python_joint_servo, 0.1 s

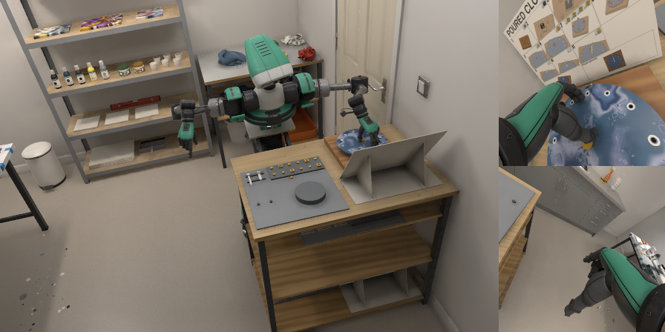R joints 118 106 -71 121 83 -90 32, 401 -475 177, -1 0 -100, 94 -35 -1, 70, tips 15 -12 123, 16 102 125, 6 44 74, -10 40 66, -22 39 60. L joints 89 82 -63 115 65 -80 53, 535 377 80, 0 -1 -100, -94 -35 1, 67, tips 21 -5 124, 24 -87 125, 6 -87 125, -10 -40 66, -21 -39 59. Torso joints 158. Base. Camera 2097 -415 1246, -80 10 -59, 20 97 -12
right.servo_j([2.059, 1.857, -1.235, 2.106, 1.445, -1.564, 0.555])
right.gripper.move(0.070)
right.move_thumb(0.015, -0.012, 0.123)
right.move_index(0.016, 0.102, 0.125)
right.move_middle(0.006, 0.044, 0.074)
right.move_ring(-0.010, 0.040, 0.066)
right.move_little(-0.022, 0.039, 0.060)
left.servo_j([1.560, 1.427, -1.097, 2.004, 1.129, -1.390, 0.921])
left.gripper.move(0.067)
left.move_thumb(0.021, -0.005, 0.124)
left.move_index(0.024, -0.087, 0.125)
left.move_middle(0.006, -0.087, 0.125)
left.move_ring(-0.010, -0.040, 0.066)
left.move_little(-0.021, -0.039, 0.059)
torso.move(0.158)
base.move(0.000, 0.000, 0.000)

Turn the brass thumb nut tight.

right.servo_j([2.058, 1.855, -1.235, 2.106, 1.444, -1.565, 0.556])
right.move_thumb(0.016, -0.012, 0.123)
right.move_index(0.015, 0.105, 0.124)
right.move_little(-0.021, 0.039, 0.060)
left.servo_j([1.557, 1.443, -1.097, 2.032, 1.135, -1.394, 0.932])
left.gripper.move(0.081)
left.move_thumb(0.015, 0.009, 0.122)
left.move_ring(-0.010, -0.041, 0.066)
left.move_little(-0.022, -0.039, 0.059)
base.move(0.000, 0.000, 0.001)
